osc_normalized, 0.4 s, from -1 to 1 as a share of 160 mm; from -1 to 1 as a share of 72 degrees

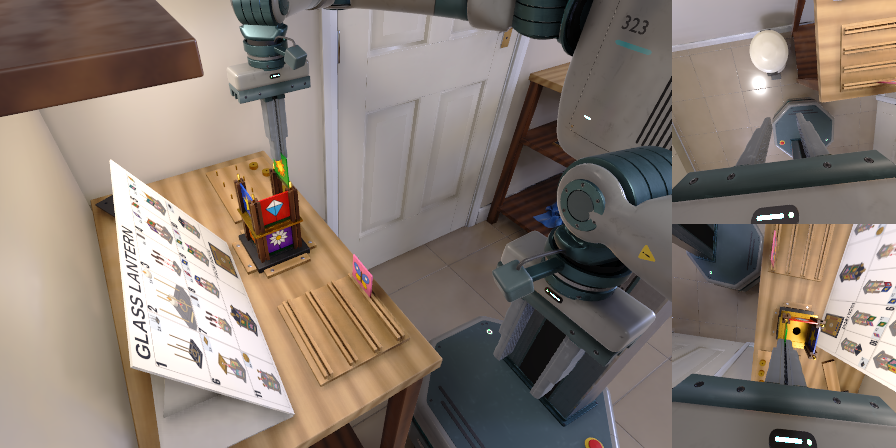R 523 -378 230, 0 2 -100, 100 7 0, 2. L 407 141 178, 0 0 -100, 6 -100 0, 46. Base. Camera 719 265 630, -33 -67 -66, -90 45 -1

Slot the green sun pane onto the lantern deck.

[-0.001, 0.012, -0.074, -0.008, -0.002, 0.000, 1.00, 0.000, 0.000, 0.000, 0.000, 0.000, 0.000, 0.29, 0.000, 0.000, 0.000]
